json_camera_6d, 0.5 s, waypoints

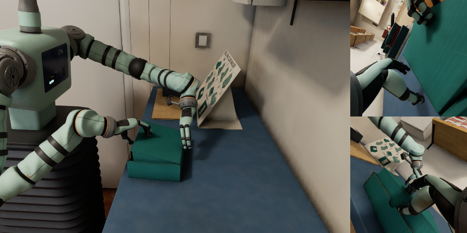R -117 72 874, 38 65 65, 81 -57 10, 39, tips 11 14 104, 18 64 105, 3 66 105. L 45 85 906, 17 94 30, 15 -33 93, 70, tips 13 2 104, 18 -81 106, 3 -81 105. Base. Camera 1382, 2 -91 -42
{"right": {"position": [-0.117, 0.072, 0.874], "rotation": [-0.436, -0.495, 0.751, 0.814, -0.573, 0.095], "gripper": 0.039, "thumb": [0.011, 0.014, 0.104], "index": [0.018, 0.064, 0.105], "middle": [0.003, 0.066, 0.105]}, "left": {"position": [0.045, 0.085, 0.906], "rotation": [-0.975, 0.111, 0.193, 0.147, -0.329, 0.933], "gripper": 0.070, "thumb": [0.013, 0.002, 0.104], "index": [0.018, -0.081, 0.106], "middle": [0.003, -0.081, 0.105]}, "base": [0.000, 0.000, 0.000]}

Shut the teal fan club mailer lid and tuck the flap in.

{"right": {"position": [-0.121, 0.082, 0.879], "rotation": [-0.349, -0.436, 0.830, 0.905, -0.388, 0.176], "gripper": 0.033, "thumb": [0.010, 0.018, 0.104], "index": [0.018, 0.064, 0.105], "middle": [0.003, 0.064, 0.105]}, "left": {"position": [0.051, 0.055, 0.891], "rotation": [-0.975, 0.111, 0.194, 0.148, -0.329, 0.933], "gripper": 0.070, "thumb": [0.013, 0.002, 0.104], "index": [0.017, -0.080, 0.105], "middle": [0.003, -0.080, 0.105]}, "base": [0.000, 0.000, 0.000]}
